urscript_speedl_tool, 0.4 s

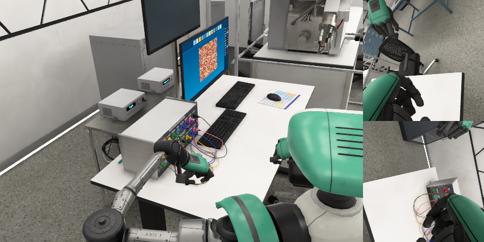R 328 746 1004, 4 87 49, -100 1 6, 8, tips 18 31 106, 18 64 108, 7 44 74, -10 40 66, -21 39 60. L 10 751 922, -8 96 28, -97 -1 -25, 8, tips 18 -30 106, 18 -64 108, 6 -43 74, -10 -40 66, -22 -39 60. Base. Camera 1031, -3 48 88, 100 6 0

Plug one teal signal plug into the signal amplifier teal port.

speedl(in_tool([0.000, 0.000, 0.000, 0.00, 0.00, 0.00]), a=5) # right
rq_move(232) # right
set_thumb([0.000, 0.000, 0.000]) # right
set_index([0.000, 0.000, 0.000]) # right
set_middle([0.000, 0.000, 0.000]) # right
set_ring([0.000, 0.000, 0.000]) # right
set_little([0.000, 0.000, 0.000]) # right
speedl(in_tool([0.000, 0.000, 0.000, 0.00, 0.00, 0.00]), a=5) # left
rq_move(233) # left
set_thumb([0.000, 0.000, 0.000]) # left
set_index([0.000, 0.000, 0.000]) # left
set_middle([0.000, 0.000, 0.000]) # left
set_ring([0.000, 0.000, 0.000]) # left
set_little([0.000, 0.000, 0.000]) # left
set_base([0.085, 0.178, -0.145])
